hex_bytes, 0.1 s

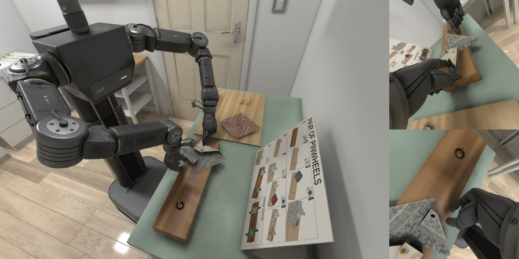R -89 609 459, 30 82 49, -43 58 -70, 8, tips 13 25 105, 13 53 105, 5 37 62, -8 34 56, -18 33 50. L 21 628 634, 0 100 -5, 6 5 100, 0, tips 27 -66 80, 24 -93 101, 5 -34 54, -8 -31 49, -18 -31 46. Base. Camera 1438, -4 67 74, 100 6 0

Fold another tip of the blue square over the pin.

80279580386680D7F2E67800800800800800800800800800800800800800800800800800800800800800FFF800800800800800800800800800800800800800800800800800800
